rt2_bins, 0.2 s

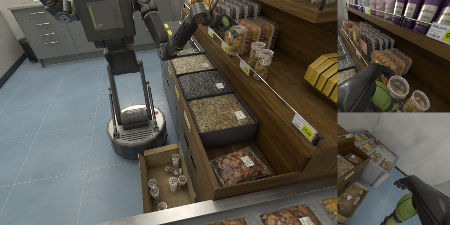R 361 14 1318, 0 0 -100, 100 0 0, 96, tips 15 -12 123, 21 106 124, 4 106 125, -13 107 122, -28 104 102. L 402 609 1072, 32 72 -61, 91 -42 -2, 50, tips 14 -13 125, 25 -79 126, 6 -75 126, -10 -43 57, -22 -42 51. Camera 1291 162 1419, -75 8 -66, 17 98 -8

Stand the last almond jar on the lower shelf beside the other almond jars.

0 128 128 128 128 128 128 0 128 128 128 128 128 128 128 128 128 128 128 128 128 128 128 127 132 128 128 128 132 162 128 128 128 128 128 128 128 128 128 128 128 128 128 128 128
